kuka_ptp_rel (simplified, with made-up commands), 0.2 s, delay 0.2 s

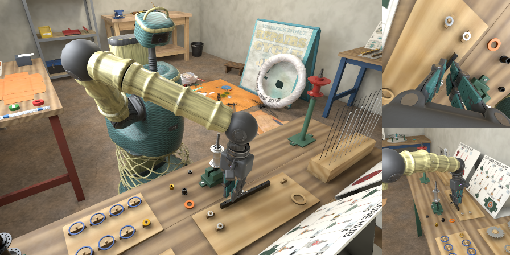R joints 145 27 32 93 -42 -70 114, 777 -216 65, 1 0 -100, -99 -13 -1, 13. Torso joints 274. Base. Camera 1081 -671 622, -63 57 -52, 67 74 0

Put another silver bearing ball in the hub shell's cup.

; hold
